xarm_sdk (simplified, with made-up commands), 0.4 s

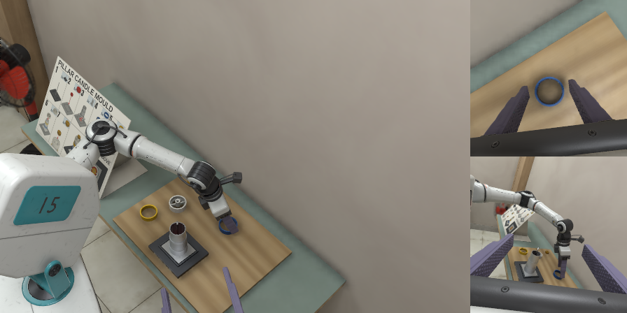R 345 -122 329, 24 97 -10, 95 -21 24, 128. L 594 164 55, 35 -5 -93, -14 -99 0, 74. Camera 126 -575 1291, 36 57 -74, 88 -47 6
right.set_servo_cartesian([344.5, -121.6, 328.9, 112.3, -75.0, 144.5])
right.set_gripper_position(850)
left.set_servo_cartesian([593.6, 163.8, 55.2, -180.0, -21.0, -8.1])
left.set_gripper_position(491)

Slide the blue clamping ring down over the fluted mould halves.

right.set_servo_cartesian([344.6, -121.5, 329.0, 112.3, -75.0, 144.5])
left.set_servo_cartesian([592.9, 163.7, 30.2, -180.0, -21.0, -8.1])
